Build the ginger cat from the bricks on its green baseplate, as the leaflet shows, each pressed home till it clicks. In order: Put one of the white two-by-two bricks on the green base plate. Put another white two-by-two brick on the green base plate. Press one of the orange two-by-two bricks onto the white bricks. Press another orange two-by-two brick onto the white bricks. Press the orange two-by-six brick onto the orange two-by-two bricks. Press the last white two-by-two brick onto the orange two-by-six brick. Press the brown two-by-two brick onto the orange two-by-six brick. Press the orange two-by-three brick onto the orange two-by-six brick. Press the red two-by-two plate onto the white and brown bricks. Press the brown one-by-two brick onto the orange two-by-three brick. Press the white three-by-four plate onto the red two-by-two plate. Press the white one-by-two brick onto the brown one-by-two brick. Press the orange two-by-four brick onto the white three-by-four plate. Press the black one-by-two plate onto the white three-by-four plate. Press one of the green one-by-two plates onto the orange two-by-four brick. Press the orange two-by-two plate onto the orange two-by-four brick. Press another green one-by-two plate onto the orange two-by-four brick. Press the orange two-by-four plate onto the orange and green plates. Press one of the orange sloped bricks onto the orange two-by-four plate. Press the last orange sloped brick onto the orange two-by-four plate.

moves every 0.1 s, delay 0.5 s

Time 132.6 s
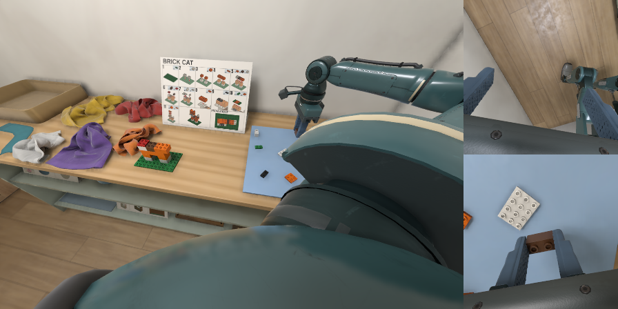C546 R557591368501600500504500600031e606531312 L363561205500600500571500570110e403520143 E456546

R446496493
R445495493500502501500
R445495494
R445496494500502500500e452508529
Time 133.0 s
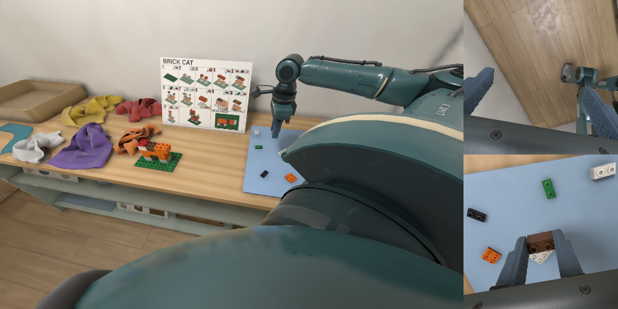C546 R535589365500600500507500600031e598534325 L363561205500600500571500570110e403520143 E456546

R445496493e452504525
R445496493500502500500e450504521
R446497493
R446497494500502501500
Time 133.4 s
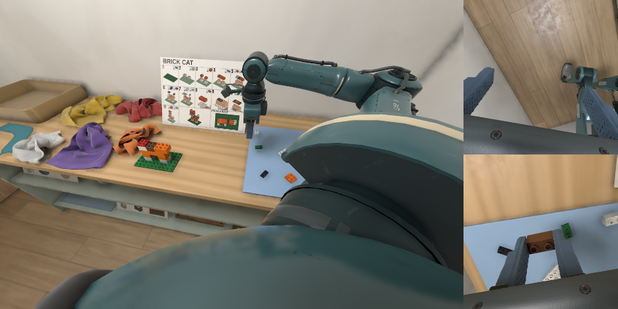C546 R512587362500600500510500600031e583539340 L363561205500600500571500570110e403520143 E456546

R446498494
R446499493501502501500
R446500493
R446500493500502500500
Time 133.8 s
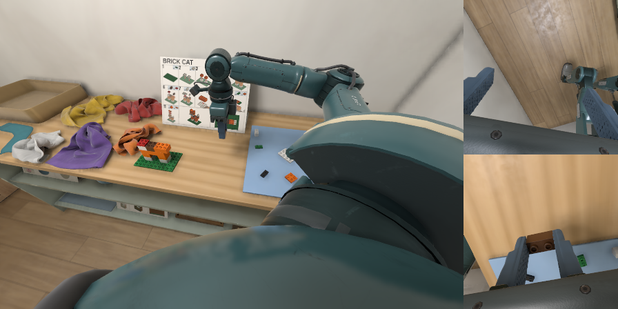C546 R488585359501600500512500599031e562542351 L363561205500600500571500570110e403520143 E456546

R450503494
R454506495
R469512497501501501500
R485515499
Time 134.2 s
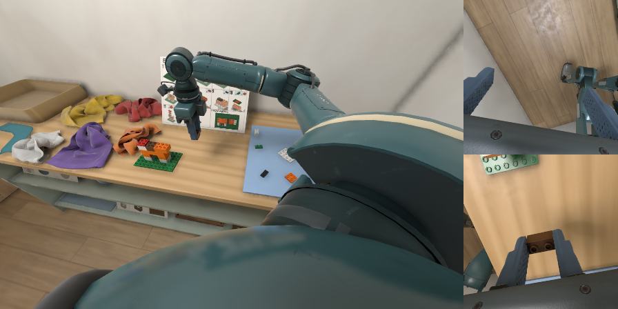C546 R465584356500600500515500599031e539543354 L363561205500600500571500570110e403520143 E456546

R496512500
hold
hold
hold
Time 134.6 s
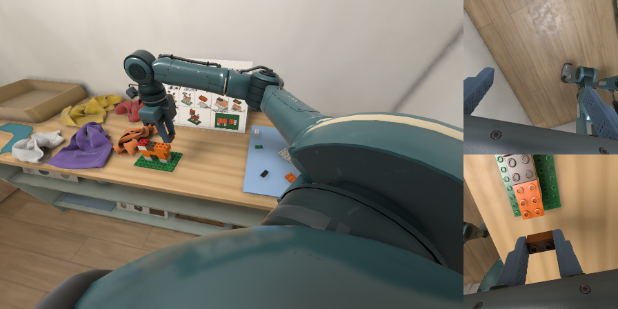C546 R444585353501600499517501599031e518544352 L363561205500600500571500570110e403520143 E456546

hold
R501502500e502496501
R500503501e500498500
R500503501
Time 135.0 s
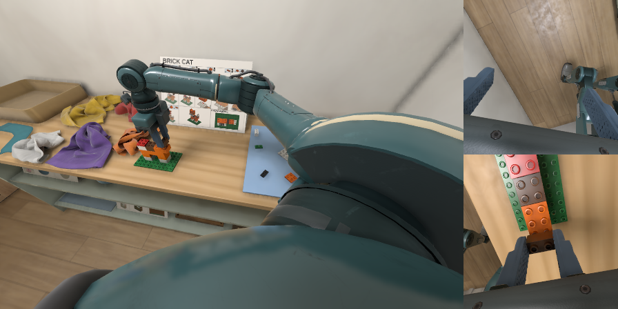C546 R440589352500600500518500598031e514545350 L363561205500600500571500570110e403520143 E456546

R499503500
R498504501
R498503501
R499505500
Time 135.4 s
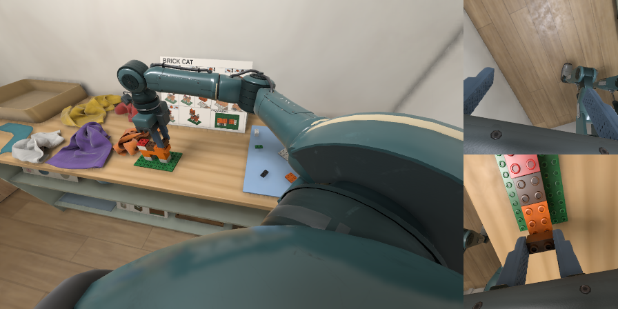C546 R440590353500600500518500598031e515545351 L363561205500600501571500570110e403520143 E456546

R500506500
R500507500
R500507500
hold
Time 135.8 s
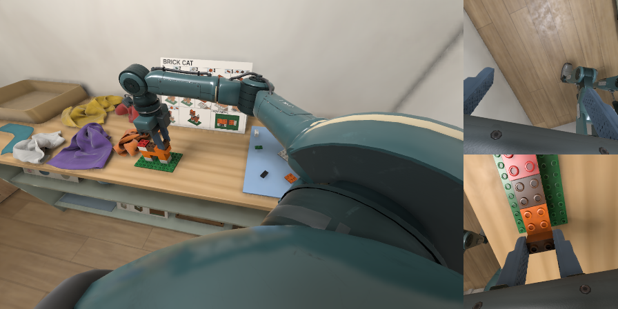C546 R440592353500600500518500598031e514546350 L363562205500600501571500570110e403520143 E456546

hold
R500504500
R500502500
R500501500
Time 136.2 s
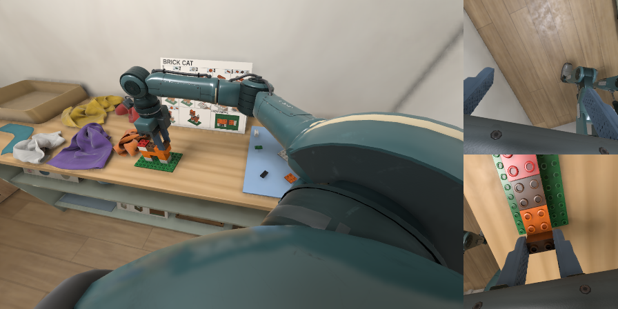C546 R439593353500600500518500598031e514547351 L363562205500600501571500570110e403520143 E456546

hold
hold
R500501500500500500515
R500501500500500500510
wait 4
R500490500
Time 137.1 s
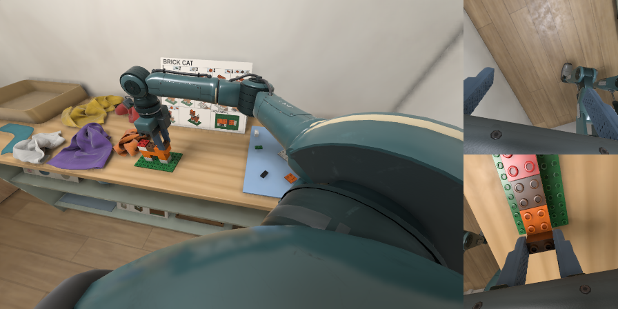C546 R439593353500600500518500598034e514547350 L363562205500600501571500570110e403520143 E456546

R503480500500500500521
R517476501500503500500
R534480502500506500500
R547489503500509500500
R553497503499510500500e552497507
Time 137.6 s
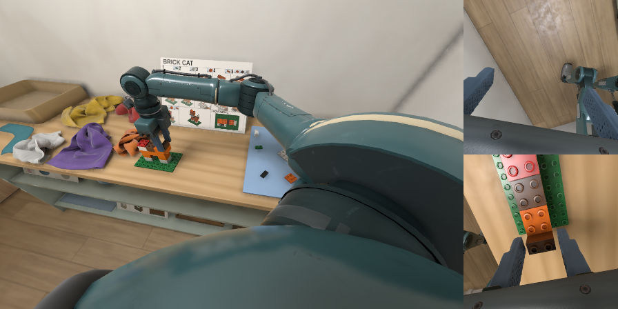C546 R440593353500600500518500598041e514547350 L363562205500600500571500570110e403520143 E456546

R557501503499511499500e556500503
R556501503500510499500e554499499
R557503503500510500500
R556506503499510500500
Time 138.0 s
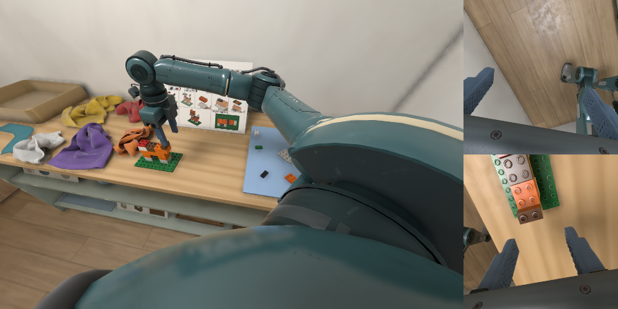C546 R449584354499600500523500597062e521544352 L363562205500600501571500570110e403520143 E456546

R556508503499511499500
R555510503500511499500
R555511503500510500500
R556511503500510500500
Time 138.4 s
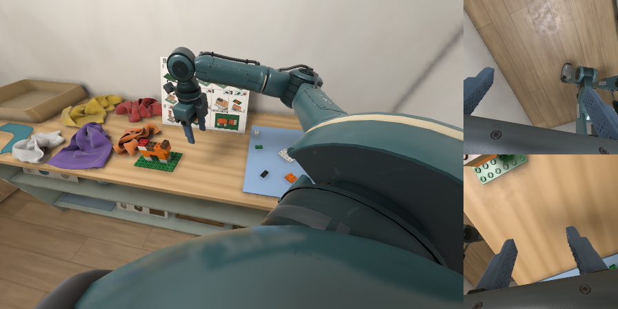C546 R473583355500600501538499593062e544542354 L363561205500600501571500570110e403520143 E456546

R555511503499510500500
R555511503499510499500
R555511503500510499500
R556511503500510500500
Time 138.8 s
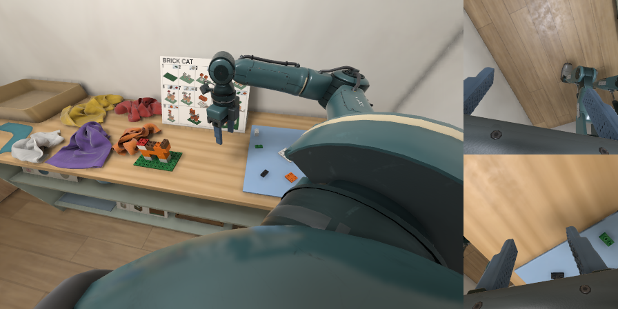C546 R496587357500600500552500585062e567542349 L363560205500600501571500570110e403520143 E456546

R556511503500510500500
R554512503500510499500
R551514503500510499500
R545516503500508500500
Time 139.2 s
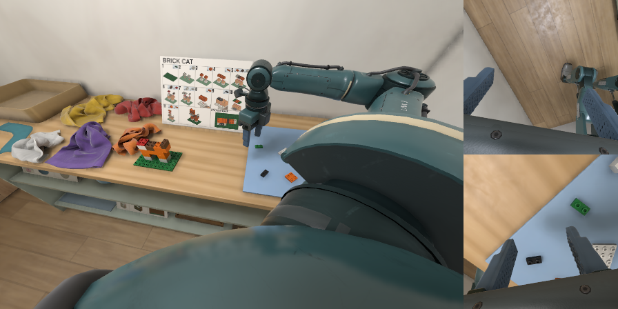C546 R520591358500600500564500577062e589538336 L363560205500600501571500570110e403520143 E456546

R531518502500506500500
R518518501
R507511500
hold
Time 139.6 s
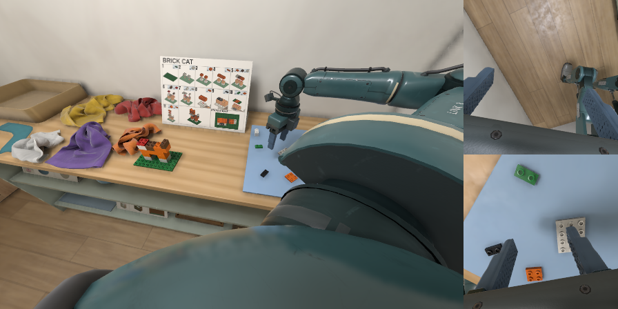C546 R543596360500600500575500566062e602531319 L363560205500600501571500570110e403520143 E456546

hold
hold
R500507500
R500514499500501500500
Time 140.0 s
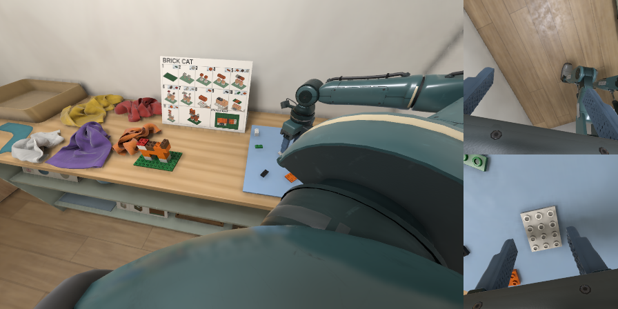C546 R554604361500600500579500561062e606527311 L363560205500600501571500570110e403520143 E456546

R500516499e499505504
R500515500
R500512500
R500509499
hold
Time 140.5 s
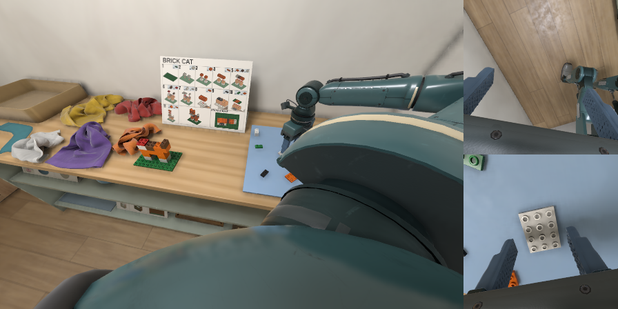C546 R554605361500600500579500561062e606527311 L363560205500600501571500570110e403520143 E456546

R500501500
hold
R500500500500500500460
R500500500500500500460
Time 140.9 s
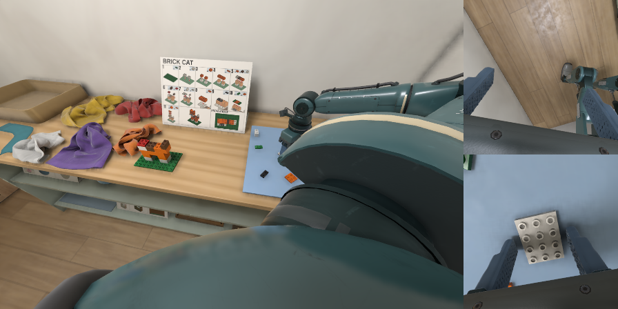C546 R555612360500600500580500560062e606529313 L363561205500600500571500570110e403520143 E456546

R500500500500500500460
R500500500500500500460
R500500500500500500490
R500500500500500500490
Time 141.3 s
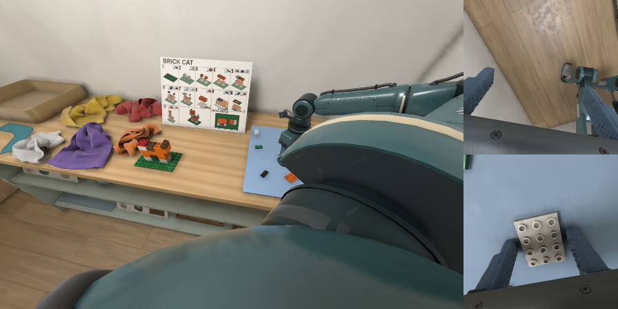C546 R554613360500600500580500560062e606529313 L363561205500600501571500570110e403520143 E456546

R500500500500500500490
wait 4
R500490500
R500481500
R500477500
R500480500
R500488500
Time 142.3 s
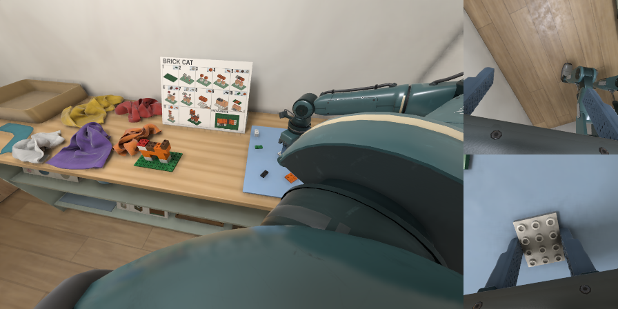C546 R554613360500600500580500560047e606529313 L363561205500600501571500570110e403520143 E456546

R500495500
hold
hold
R494492500500499500500
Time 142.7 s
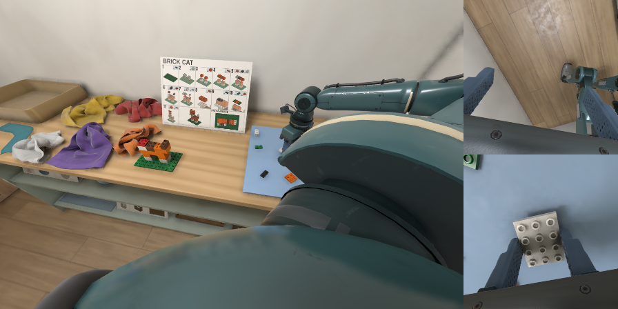C546 R554607360500600500580500560047e607528311 L363561205500600501571500570110e403520143 E456546

R486484500500498500500
R470483499500495500500
R455486499500493500500
R446489499500492500500
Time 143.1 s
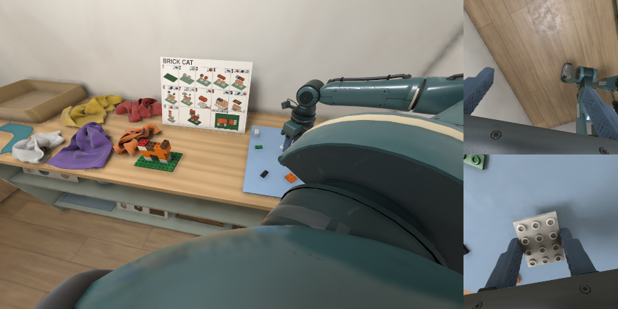C546 R555603360500600500580500560047e607528311 L363561205500600501571500570110e403520143 E456546

R443491499500491500500
R443492498500491500500
R442492498500491500500
R442492498500491501500
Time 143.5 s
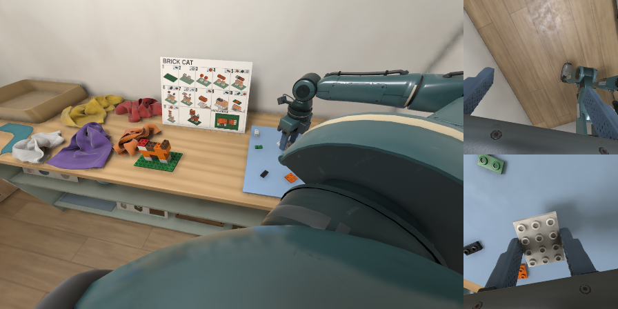C546 R548598360500600500578500563047e605529314 L363561205500600501571500570110e403520143 E456546

R442492498500491501500
R443492499500491500500e450511532
R443492499500491500500
R444492498500491500500
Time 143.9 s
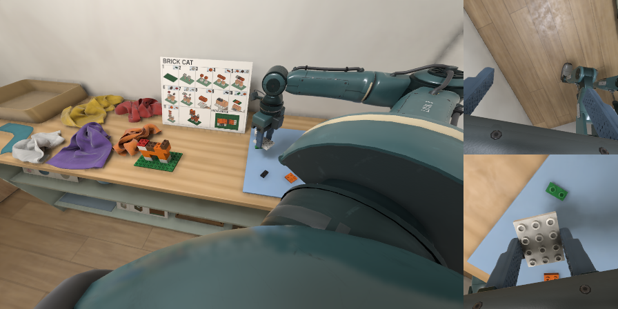C546 R525594359500600500569500572047e594536330 L363561205500600500571500570110e403520143 E456546

R444492497500491500500
R442492498500491501500
R443492499501491501500
R443493498501491500500
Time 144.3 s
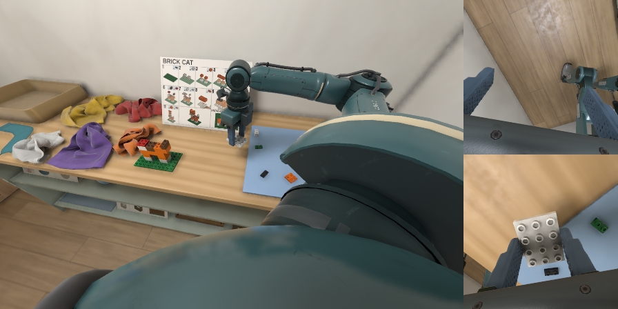C546 R500591358500600500559500581047e574542345 L363561205500600500571500570110e403520143 E456546

R443494498500491500500
R442496498500490501500e443495496
R443497499501491501500e445492492
R443498499501491501500e445493487
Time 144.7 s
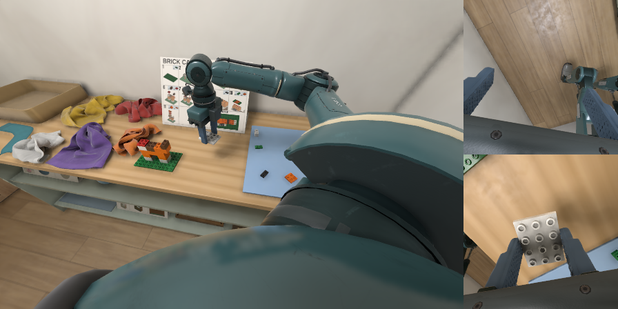C546 R477587357500600499548500588047e550545353 L363561205500600500571500570110e403520143 E456546

R444500499500491501500e444495482
R445502499500491501500e444494477
R450506499501492501500e449493475
R467512500501495501500 Le501501500
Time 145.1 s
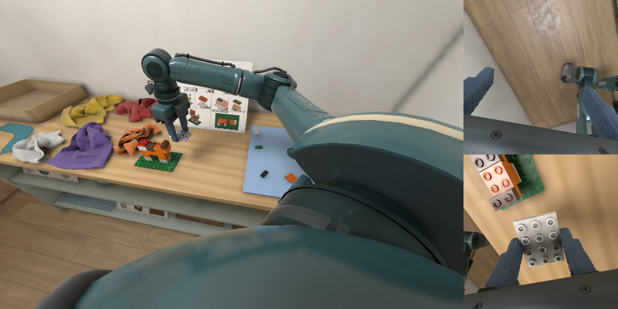C546 R452585356501600499535501594047e525544353 L363561205500600500571500570110e403520143 E456546

R483516501501497501500
R495512502
hold
R500501500
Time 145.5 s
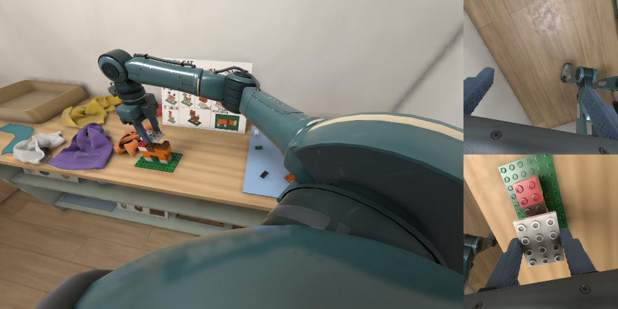C546 R428585355501600499522501597047e501542345 L363562205500600501571500570110e403521143 E456546

hold
hold
hold
R499502501
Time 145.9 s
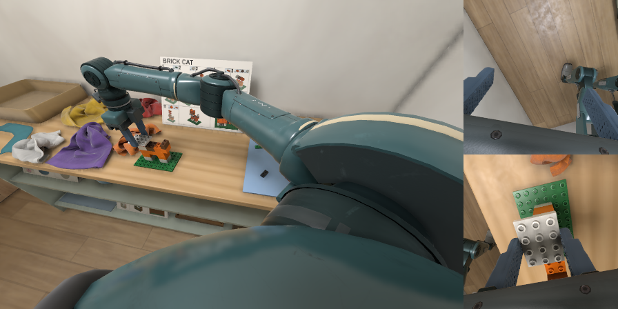C546 R418589354500600500517500599047e492541339 L363561205500600500571500570110e403520143 E456546

R498504501
R498504501
R499503501
R499503501
R499503500
R499505500
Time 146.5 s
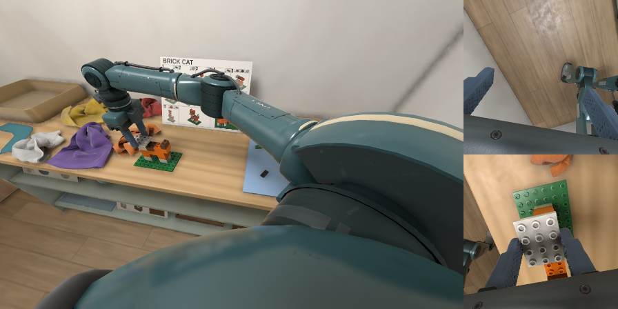C546 R418590355500600500517500599047e492541340 L363561205500600501571500570110e403520143 E456546

R499508500
R499510500
R500512500
R500510500
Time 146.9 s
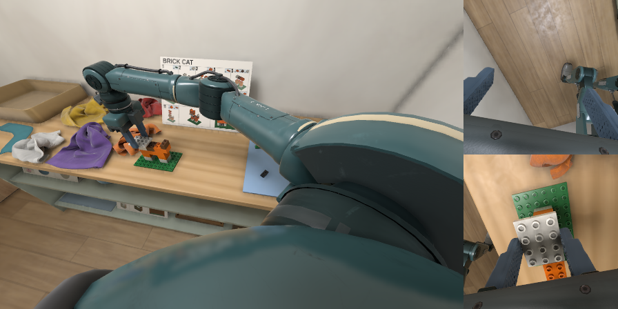C546 R418591355500600500517500599047e491542339 L363561205500600501571500570110e403520143 E456546

hold
R500506500
R500502500
R500501500
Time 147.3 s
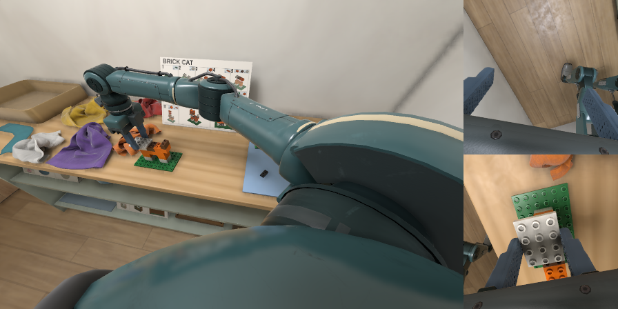C546 R417592355500600500517500599047e490543339 L363561205500600501571500570110e403520143 E456546

hold
hold
R499501500500501500515
R499501500500501500510
hold
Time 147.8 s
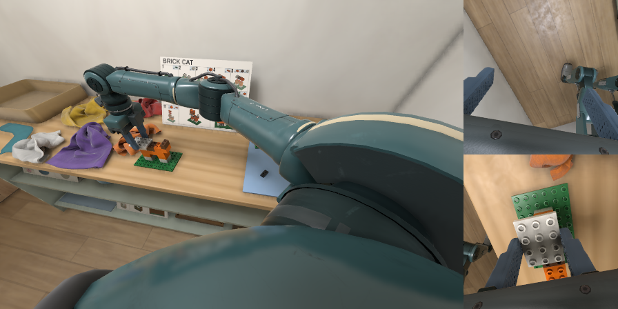C546 R418592355500600500517500599047e491543339 L363561205500600501571500570110e403520143 E456546

hold
hold
hold
R500490500
R503480501500499500489
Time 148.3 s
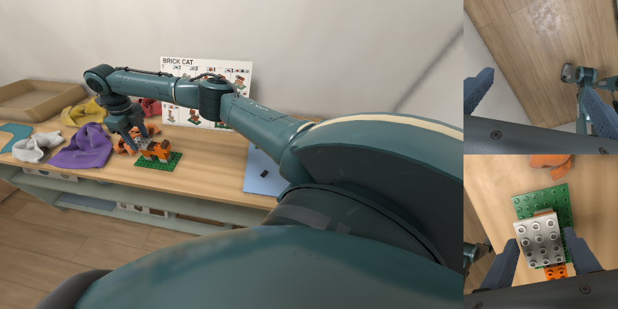C546 R417593355500600500518500598057e491543339 L363561205500600501571500570110e403520143 E456546

R516476506
R532481511499499500500
R545489517499499500500
R551496519500498499500
R553501518500498499500
R553502518499498500500e551502516
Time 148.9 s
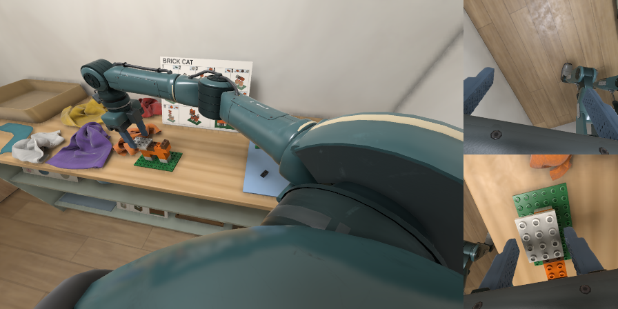C546 R418588355500600500517500598052e491541339 L363561205500600500571500570110e403520143 E456546

R553504519499498500500
R553506519500498499500
R553509519500498499500
R552509519500498500500
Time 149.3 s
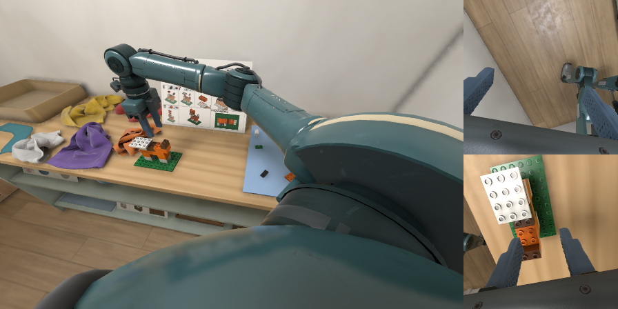C546 R435583361500600500515500599046e508541348 L363561205500600501571500570110e403520143 E456546

R553510519499498500500
R553511518499498500500
R551511518500498499500
R552511519500498499500
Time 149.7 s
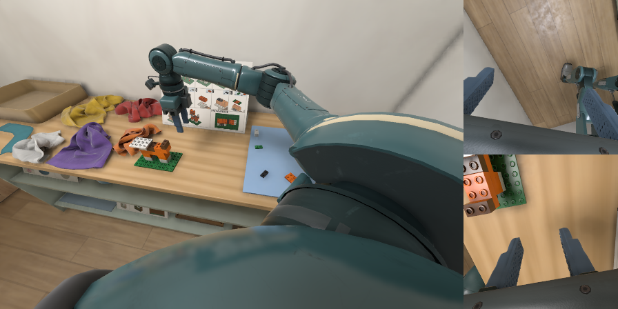C546 R457585370500600500512500599046e530543354 L363561205500600501571500570110e403520143 E456546

R552511519500498500500e538496489
R553512518500498500500e536494488
R552511518
R551512518500498500500
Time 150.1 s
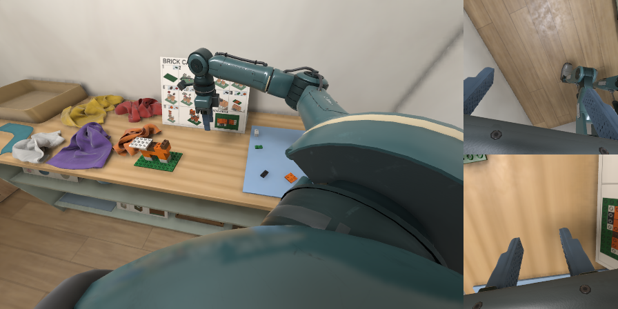C546 R479589378499600500509500600046e550545353 L363561205500600501571500570110e403520143 E456546

R548514517
R542517515500498499500
R528518510
R516517506
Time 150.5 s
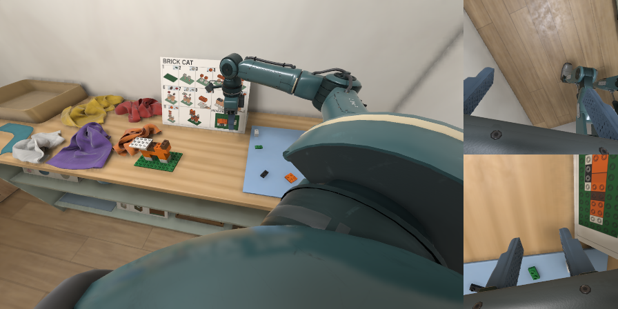C546 R501594386500600500506500600046e566543349 L363561205500600501571500570110e403520143 E456546

R506510502
R502504501
hold
R500500500
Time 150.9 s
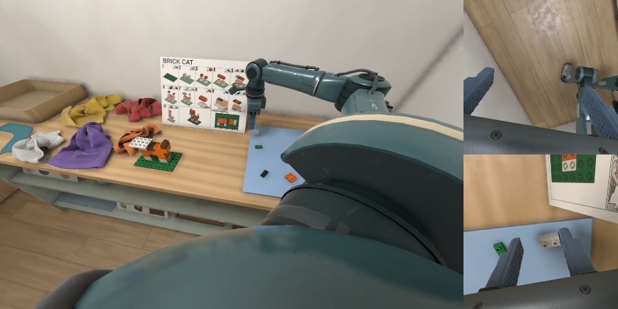C546 R521600393500600500504500600046e577542344 L363561205500600501571500570110e403520143 E456546

R500501499
R502505498
R503510498
R502513498
